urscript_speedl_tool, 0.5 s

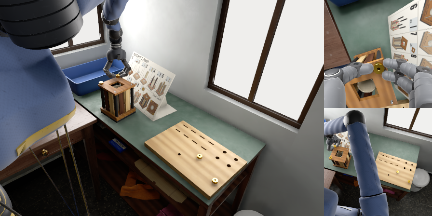R -232 648 1267, -1 100 -1, 89 1 45, 19, tips 0 -22 159, 15 20 160, -15 20 160. Camera 1611, 3 56 83, 100 -5 0

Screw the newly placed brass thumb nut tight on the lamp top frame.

speedl(in_tool([0.001, 0.001, -0.001, -0.01, -0.01, 0.45]), a=5)
rq_move(231)
set_thumb([0.000, 0.001, -0.003])
set_index([0.000, -0.003, -0.001])
set_middle([0.000, -0.003, -0.001])
